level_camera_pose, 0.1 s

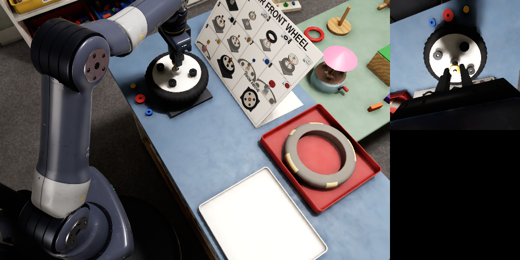R -56 696 621, -1 100 0, -52 0 86, 25. Base. Camera 843, 0 88 47, 100 0 0
R486674405499600500448500586025 B500500500

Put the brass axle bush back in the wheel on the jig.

R486675405499600500448500586001
